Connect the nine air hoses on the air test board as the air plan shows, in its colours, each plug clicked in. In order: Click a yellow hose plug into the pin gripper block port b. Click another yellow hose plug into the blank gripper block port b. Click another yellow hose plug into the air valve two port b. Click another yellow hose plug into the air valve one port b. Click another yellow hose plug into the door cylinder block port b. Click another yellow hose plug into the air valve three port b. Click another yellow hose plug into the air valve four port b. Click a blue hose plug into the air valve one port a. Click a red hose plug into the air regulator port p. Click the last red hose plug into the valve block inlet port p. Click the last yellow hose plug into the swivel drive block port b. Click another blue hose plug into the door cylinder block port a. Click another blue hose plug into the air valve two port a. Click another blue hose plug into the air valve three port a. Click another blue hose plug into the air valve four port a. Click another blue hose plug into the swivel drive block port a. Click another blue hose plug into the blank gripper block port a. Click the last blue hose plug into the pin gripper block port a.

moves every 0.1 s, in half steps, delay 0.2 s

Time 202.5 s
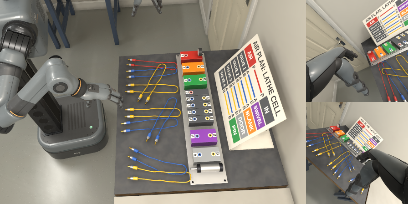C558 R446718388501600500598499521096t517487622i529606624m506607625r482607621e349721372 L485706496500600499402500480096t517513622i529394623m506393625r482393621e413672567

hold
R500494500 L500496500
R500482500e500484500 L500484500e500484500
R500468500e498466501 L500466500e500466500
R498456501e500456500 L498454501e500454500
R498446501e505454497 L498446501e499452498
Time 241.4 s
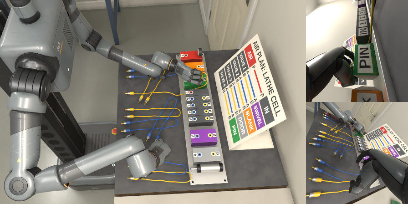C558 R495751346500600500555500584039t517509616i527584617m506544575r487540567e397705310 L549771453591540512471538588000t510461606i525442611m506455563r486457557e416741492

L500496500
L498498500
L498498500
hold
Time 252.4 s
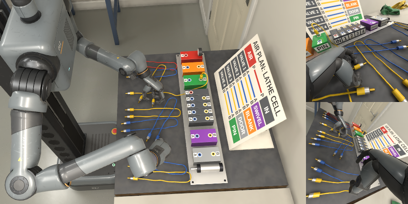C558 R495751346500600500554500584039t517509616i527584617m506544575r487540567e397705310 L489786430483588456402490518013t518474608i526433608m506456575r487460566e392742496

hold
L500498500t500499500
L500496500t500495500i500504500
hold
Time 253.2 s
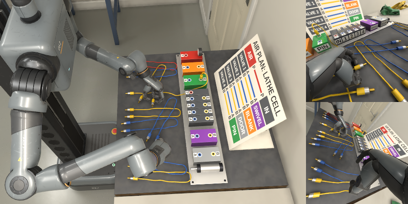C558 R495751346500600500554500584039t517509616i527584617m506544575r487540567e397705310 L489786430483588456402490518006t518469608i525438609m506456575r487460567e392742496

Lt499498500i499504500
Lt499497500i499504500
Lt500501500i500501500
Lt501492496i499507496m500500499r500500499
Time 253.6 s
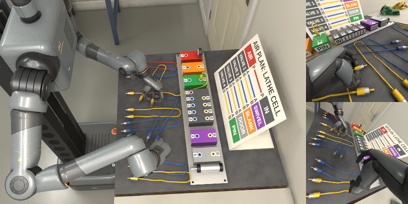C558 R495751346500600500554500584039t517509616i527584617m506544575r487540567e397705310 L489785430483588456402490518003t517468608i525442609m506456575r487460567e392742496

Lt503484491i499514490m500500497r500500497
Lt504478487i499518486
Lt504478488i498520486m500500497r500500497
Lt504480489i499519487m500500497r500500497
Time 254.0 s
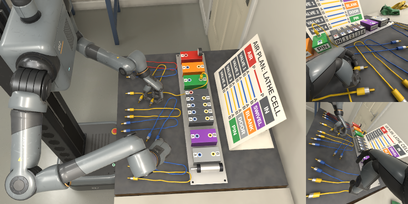C558 R495751346500600500554500584039t517509616i527584617m506544575r487540567e397705310 L489786430483588456402490518000t517467607i525443608m506456572r487460564e392742496

Lt504484492i499515490m500500497
L500496502t503488495i499512493m500500497r500500497
L500480502502502498500t503490496i499510494m500500497r500500497
L504462504504502496500m500500497
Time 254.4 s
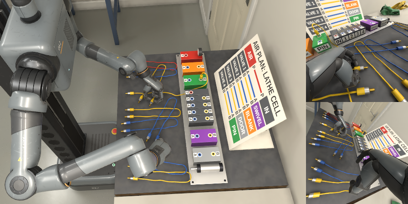C558 R495751346500600500554500584039t517509616i527584617m506544575r487540567e397705310 L489785430483588456402490518000t516466607i525443609m506456569r487460561e392742496

L510450508510506488500m500500497r500499497
L516444511515510479500
L525442515519512475500m500499498
L531444521521512473500m500499498r500499499
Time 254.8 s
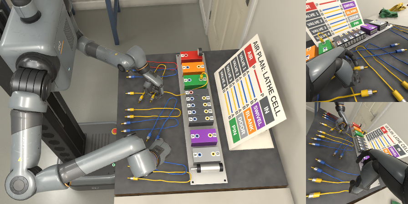C558 R495751346500600500554500584039t517509616i527584617m506544575r487540567e397705310 L491775432489592463402498522000t516466607i525443609m506456565r487459557e393742498

L535450527521514473500
L535454529521514473500
L537458531521514471500
L539464531521514471500
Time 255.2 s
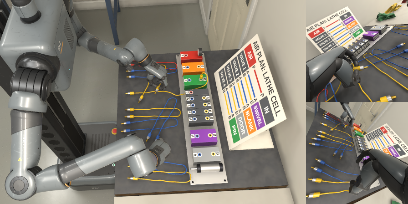C558 R495751346500600500554500584039t517509616i527584617m506544575r487540567e397705310 L499764438506598479406513532001t516466607i525443609m506455563r487458557e399741503

L539466533521514473500
L539470533521514473500
L539472533521512471500
L537476533521512471500t502489495i499511493r500499500
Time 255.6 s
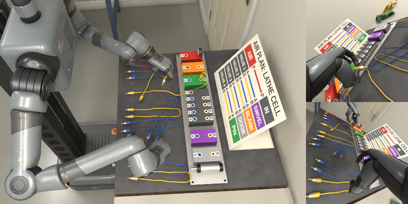C558 R495751346500600500554500584039t517509616i527584617m506544575r487540567e397705310 L508757445525597493414525545001t516466607i525443609m506455563r487458557e404738510

L537478533521514471500t503488494i499512492
L537480533521514471500
L537480533521514471500t503487494i499513492
L537482531521514473500t504485492i499515490
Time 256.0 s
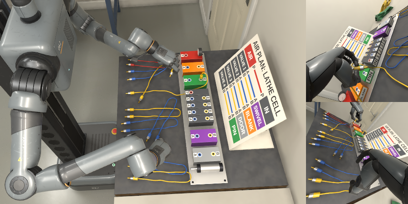C558 R495751346500600500554500584039t517509616i527584617m506544575r487540567e397705310 L517752453545589505426535558001t516466607i525443609m506455563r486457556e407735517

L537484531521514473500t503489495i499511493r500500499
L537484531521514471500t502490496i499510494
L537484531521512471500
L539488531521512471500t502489495i499511493
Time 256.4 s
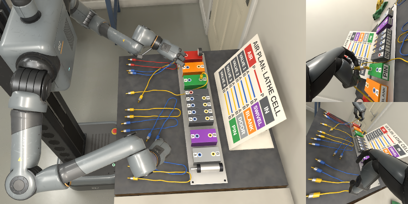C558 R495751346500600500554500584039t517509616i527584617m506544575r487540567e397705310 L526748460564576512441538571001t516466607i525443609m506455563r486457556e410731523

L539492531521514471500t503488494i499512492r500500501
L539496529521514471500t503487494i499513492
L539500525521514473500
L541504523521514473500
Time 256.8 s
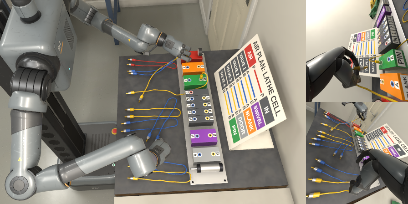C558 R495751346500600500554500584039t517509616i527584617m506544575r487540567e397705310 L535745467580558516456537582000t516466607i525443609m506455563r486457556e411730525

L547520522515510477500t503489496i499511494
L549536522510506486500
L537548517506504492500t503489495
L522550511
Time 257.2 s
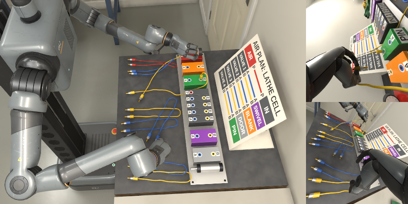C558 R495751346500600500554500584039t517509616i527584617m506544575r487540567e397705310 L545749472589543516468533589000t516466607i525443609m506455563r486457557e415732520

L508542506
L502526502
hold
L500504500
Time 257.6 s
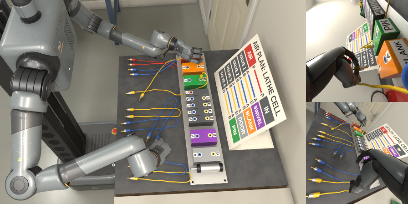C558 R495751346500600500554500584039t517509616i527584617m506544575r487540567e397705310 L548757473590541515470532590000t516466607i525443610m506455563r486457557e415735514

hold
hold
hold
hold
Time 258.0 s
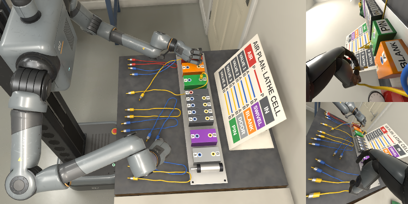C558 R495751346500600500554500584039t517509616i527584617m506544575r487540567e397705310 L548758473590541516470532590000t516466607i525443610m506455563r486457557e415735513

hold
hold
hold
hold
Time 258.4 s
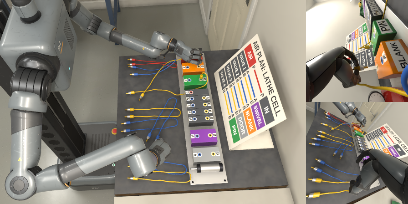C558 R495751346500600500554500584039t517509616i527584617m506544575r487540567e397705310 L548758473590541516470532590000t516466607i525443610m506455563r486457557e415735513

hold
hold
hold
hold
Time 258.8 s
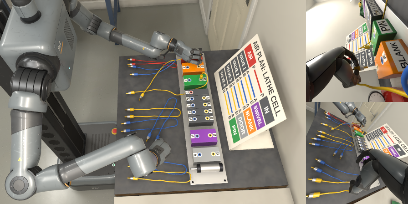C558 R495751346500600500554500584039t517509616i527584617m506544575r487540567e397705310 L548758473590541516470532590000t516466607i525443610m506455563r486457557e415735513

hold
hold
hold
L500506502
L498514502
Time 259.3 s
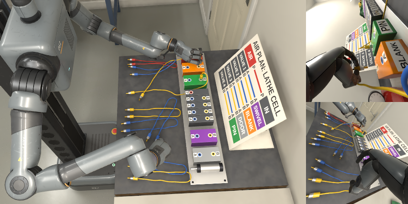C558 R495751346500600500554500584039t517509616i527584617m506544575r487540567e397705310 L548758473590541516470532590000t516466607i525443610m506455563r486457557e415735513

L498518502
L498518502
L500520502
L500520500
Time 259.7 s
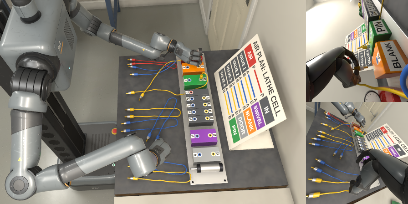C558 R495751346500600500554500584039t517509616i527584617m506544575r487540567e397705310 L548761474590541516470532590000t516466607i525443610m506455563r486457557e415736511

L500518500
L498514502
L500510500
L500508500
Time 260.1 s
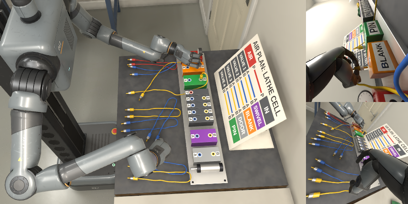C558 R495751346500600500554500584039t517509616i527584617m506544575r487540567e397705310 L548765474590541516470532590000t516466607i525443610m506455563r486457557e414737509

hold
Lt503488494i499513492
Lt504485493i499515491
Lt504483491i499517489
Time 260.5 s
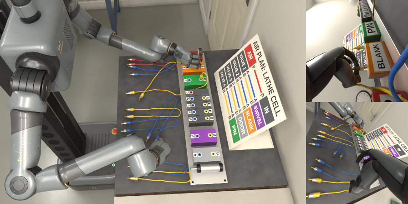C558 R495751346500600500554500584039t517509616i527584617m506544575r487540567e397705310 L548766473590541515470532590000t516466607i525443610m506455563r486457557e414737508

Lt504481490i498519487
Lt505479488i499520485
Lt505478487i498521484
L500504502t505477486i498522483
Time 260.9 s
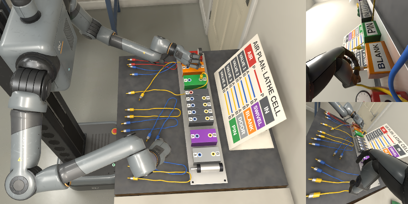C558 R495751346500600500554500584039t517509616i527584617m506544575r487540567e397705310 L548766473590541515470532590000t516466607i525443610m506455563r486457557e414737508

hold
hold
L500506504498500500500
L498514506494500500500
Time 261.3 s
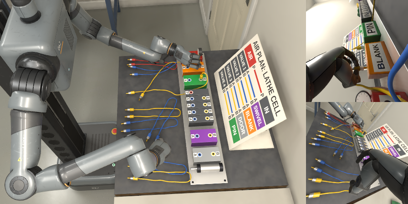C558 R495751346500600500554500584039t517509616i527584617m506544575r487540567e397705310 L548766473590541515470532590000t515466607i525443610m506455563r486457557e414737508

L498522508492500500500
L498530510492500500500
L498534512494498500500
L497542516
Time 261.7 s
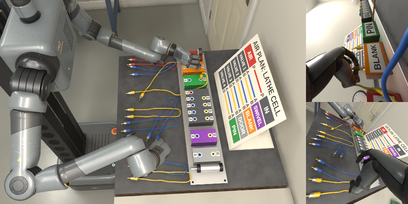C558 R495751346500600500554500584039t517509616i527584617m506544575r487540567e397705310 L548767473591541512471538588000t513464606i525443610m506455563r486457557e414738506

L495544516
L495546518
L497546520
R506500506 L497546520
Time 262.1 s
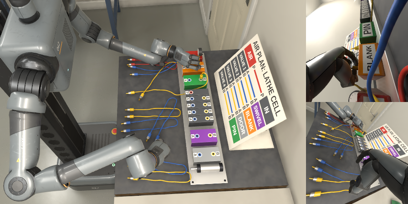C558 R494751345500600500555500584039t517509616i527584617m506544575r487540567e397705310 L548769474591539512472540587000t510461605i525442610m506455563r486457557e415739503

L497530516t511482490i498525482
L496518510
R504500504 L498510506
L498504502
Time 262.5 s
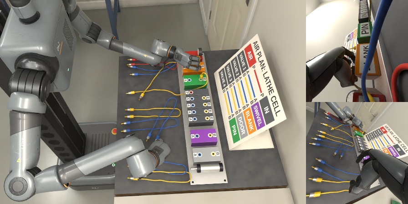C558 R495751346500600500555500584039t517509616i527584617m506544575r487540567e397705310 L548770474591540512471540587000t510460605i525442610m506455563r486457557e415739503

L498502502
R498498500 L500504502
R498498500 Lt510480488i498525482
L498504504
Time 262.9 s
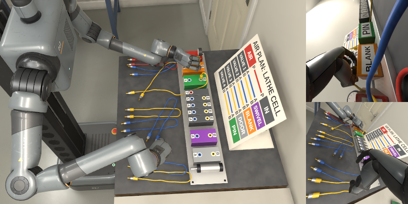C558 R495751346500600500554500584039t517509616i527584617m506544575r487540567e397705310 L548770473590541513470539587000t511461606i525443610m506455563r486457557e414739504

R500500500 L498504502
L500500502500500500500
hold
hold
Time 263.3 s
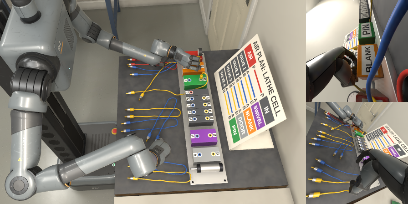C558 R495751346500600500554500584039t517509616i527584617m506544575r487540567e397705310 L548770473590541513470539587000t510462607i525443611m506455563r486457557e414739503

hold
L500500500
hold
hold
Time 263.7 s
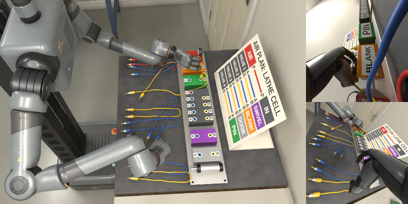C558 R495751346500600500554500584039t517509616i527584617m506544575r487540567e397705310 L548770473590541513470539587000t510462607i525443611m506455563r486457557e414739503

hold
hold
L500500502t510481490i498522484m500500501
L500502504t508496501i500507497m500501504r500502504
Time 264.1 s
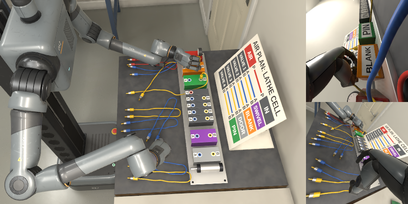C558 R495751346500600500554500584039t517509616i527584617m506544575r487540567e397705310 L548770473590541513470539587000t510462607i525444611m506455563r486457557e414739503

L500504504t502517507i501483505m500499507r500502507
Lt503525508i502473506m500501510r500502509
Lt504527506i503470505
Lt506524502i502483501
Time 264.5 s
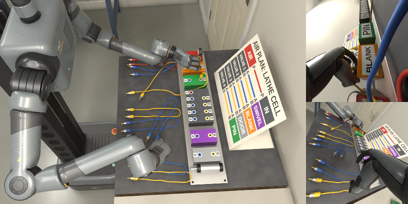C558 R495751346500600500554500584039t517509616i527584617m506544575r487540567e397705310 L548770473590541513470539587015t513474613i526431615m506456570r487459563e414739504

Lt506519500i500496500
Lt506517500
R502500504 L496510508500500502500t506514500
L494512510t506511500
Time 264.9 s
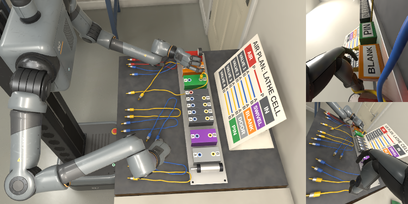C558 R495751345500600500555500584039t517509616i527584617m506544575r487540567e397705310 L549769472591540513471539587040t515492615i527415617m506457574r487459566e415739504

L494510510t506510499
L492506510t506509499
L490496510498500502500t506508499
L488480508498500506500
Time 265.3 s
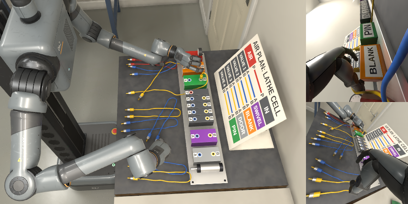C558 R495751346500600500555500584039t517509616i527584617m506544575r487540567e397705310 L548768472590541513471538588042t517495616i527416617m506457574r487459566e414738505

L484460503498504514500t503504499
L476442495501508524500t500501499
R498500498 L464438491501510532500t498499499
L452444492501510536500t497497499
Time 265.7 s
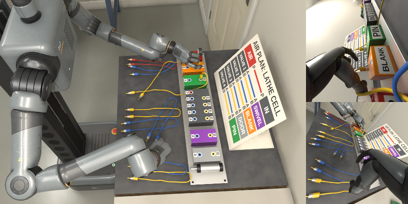C558 R495751346500600500554500584039t517509616i527584617m506544575r487540567e397705310 L545761473586550511469534589046t522499615i527416617m506457574r487459566e415732521

L444452494501510536500t497497499
L442460496501510534500t496499500
L446470496501510532500
L456478497501508526500t498497501
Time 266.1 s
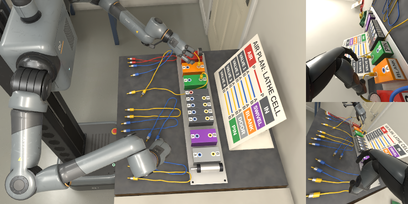C558 R495751346500600500554500584039t517509616i527584617m506544575r487540567e397705310 L533751471571570506468525591043t519495614i527416617m506457574r487459566e424705544

L470486499501504518500
L484494499500502510500t500496501
hold
Lt500499500
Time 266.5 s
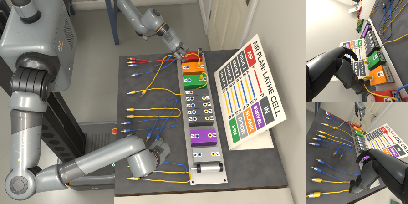C558 R495751346500600500554500584039t517509616i527584617m506544575r487540567e397705310 L526748471561579504468520593040t517492615i527416617m506457574r487459566e427690550

hold
Lt500499498i500502498
L494502496498498504500t500493492i499507492
L486506492496494510500t500488492i499512492
L478512487493492516500t500489495i499511495
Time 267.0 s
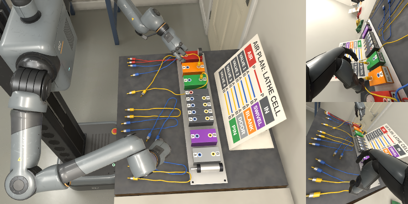C558 R495751346500600500554500584039t517509616i527584617m506544575r487540567e397705310 L526748471561579504468520593037t517490615i527417616m506457574r487459566e427689550

L469516483489488522500t500490498i499510499
L465518479487486524500t500497500i499505500
L461520477487484526500t500499500i500503500
L459520477487484528500
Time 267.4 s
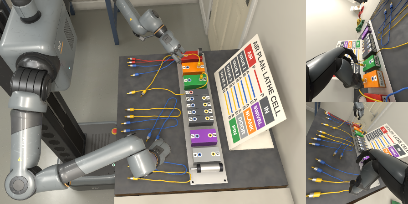C558 R495751346500600500554500584039t517509616i527584617m506544575r487540567e397705310 L520751468549587503458521588017t517477608i526431609m506457574r487459566e428689550

L459520477487484530500t500498500
L459522477485484529500t500500499i500502499
L459522477485484529500t501497498i500505498m500500499r500500499
L459522477487484528500t500499500i500501500m500500501r500500501
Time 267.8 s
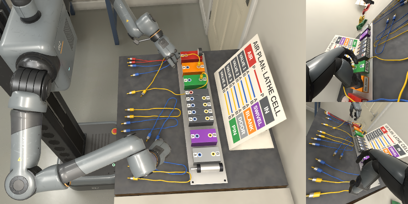C558 R495751346500600500554500584039t517509616i527584617m506544575r487540567e397705310 L510756462529596498444519580015t517476608i526433609m506457574r487459566e427691549

L459522477487486528500t500497500i500502500m500500499r500501500
L459522477487486528500t499500501i500497501m500500501r500500501
L459522477485484529500
L459524477485484531500
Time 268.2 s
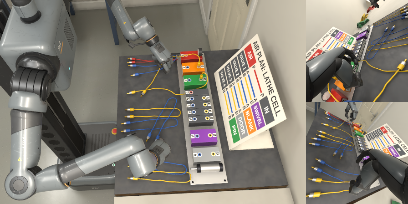C558 R495751346500600500554500584039t517509616i527584617m506544575r487540567e397705310 L501761457509599490431514571012t517474607i526435608m506457574r487460566e427694548

L459524477487484528500
L461526479487484528500
L461528479485484529500
L463530481485484529500
